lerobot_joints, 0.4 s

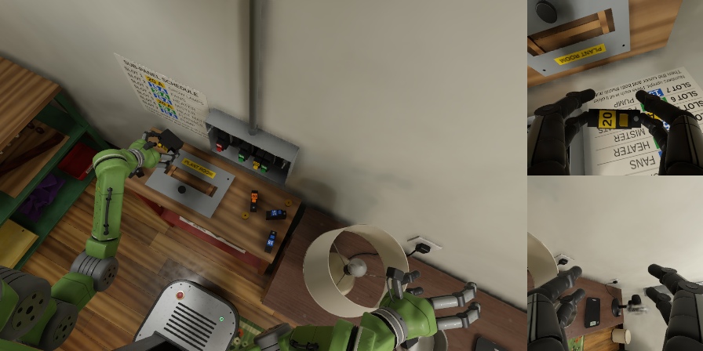R joints 41 8 60 100 42 -121 66, 481 -539 1369, 72 -61 -33, -4 -51 86, 90, tips 18 -53 146, 18 53 147, -18 53 147, -18 -53 147. L joints 12 -16 52 94 39 -105 -84, 586 277 1060, 68 4 -73, 19 95 23, 55, tips 18 35 147, 18 -35 146, -18 -43 147, -18 42 147. Torso joints 765. Base. Camera 296 -211 1972, 36 14 -92, 45 -89 4
{"right_j1.pos": 40.9, "right_j2.pos": 7.9, "right_j3.pos": 60.5, "right_j4.pos": 100.5, "right_j5.pos": 42.5, "right_j6.pos": -121.4, "right_j7.pos": 66.1, "right_grip.pos": 72, "right_thumb_x.pos": 18.4, "right_thumb_y.pos": -53.0, "right_thumb_z.pos": 146.3, "right_index_x.pos": 18.4, "right_index_y.pos": 53.4, "right_index_z.pos": 146.9, "right_middle_x.pos": -18.4, "right_middle_y.pos": 53.4, "right_middle_z.pos": 146.9, "right_ring_x.pos": -18.4, "right_ring_y.pos": -53.4, "right_ring_z.pos": 146.9, "left_j1.pos": 11.9, "left_j2.pos": -15.9, "left_j3.pos": 51.6, "left_j4.pos": 93.7, "left_j5.pos": 38.7, "left_j6.pos": -104.5, "left_j7.pos": -83.7, "left_grip.pos": 43, "left_thumb_x.pos": 18.4, "left_thumb_y.pos": 35.4, "left_thumb_z.pos": 146.8, "left_index_x.pos": 18.4, "left_index_y.pos": -35.1, "left_index_z.pos": 146.3, "left_middle_x.pos": -18.4, "left_middle_y.pos": -43.2, "left_middle_z.pos": 146.9, "left_ring_x.pos": -18.4, "left_ring_y.pos": 42.1, "left_ring_z.pos": 146.9, "t1.pos": 764.7, "forward.pos": 0.0, "left.pos": 0.0, "turn_left.pos": 0.0}

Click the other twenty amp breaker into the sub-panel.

{"right_j1.pos": 40.9, "right_j2.pos": 7.9, "right_j3.pos": 60.5, "right_j4.pos": 100.5, "right_j5.pos": 42.5, "right_j6.pos": -121.4, "right_j7.pos": 66.1, "right_grip.pos": 72, "right_thumb_x.pos": 18.4, "right_thumb_y.pos": -53.1, "right_thumb_z.pos": 146.3, "right_index_x.pos": 18.4, "right_index_y.pos": 54.0, "right_index_z.pos": 146.1, "right_middle_x.pos": -18.4, "right_middle_y.pos": 54.0, "right_middle_z.pos": 146.1, "right_ring_x.pos": -18.4, "right_ring_y.pos": -53.9, "right_ring_z.pos": 146.1, "left_j1.pos": 9.8, "left_j2.pos": -22.6, "left_j3.pos": 51.0, "left_j4.pos": 99.5, "left_j5.pos": 40.9, "left_j6.pos": -94.0, "left_j7.pos": -71.5, "left_grip.pos": 44, "left_thumb_x.pos": 18.4, "left_thumb_y.pos": 35.1, "left_thumb_z.pos": 146.3, "left_index_x.pos": 18.4, "left_index_y.pos": -35.1, "left_index_z.pos": 146.8, "left_middle_x.pos": -18.4, "left_middle_y.pos": 1.2, "left_middle_z.pos": 133.9, "left_ring_x.pos": -18.4, "left_ring_y.pos": -1.3, "left_ring_z.pos": 133.9, "t1.pos": 764.8, "forward.pos": -0.1, "left.pos": 0.0, "turn_left.pos": 0.0}
